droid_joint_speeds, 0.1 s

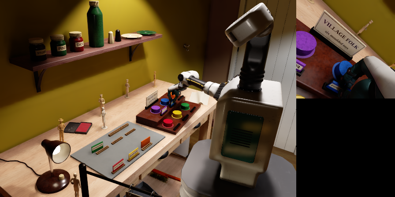R joints 20 60 58 64 -53 -21, 440 -706 972, 4 -7 -100, 98 -18 5, 0, tips 15 38 125, 24 52 125, 6 54 124, -10 43 56, -22 41 51. Torso joints 433. Base. Camera -13 756 1684, 36 -83 -42, -91 -40 2

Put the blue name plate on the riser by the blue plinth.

[0.24, -0.06, -0.29, 0.12, -0.08, -0.23, 1.00, 0.000, 0.000, 0.000, 0.000, 0.000, 0.000, 0.000, 0.000, 0.000, 0.000, 0.000, 0.000, 0.000, 0.000, 0.000, 0.000, 0.000, 0.000, 0.00]
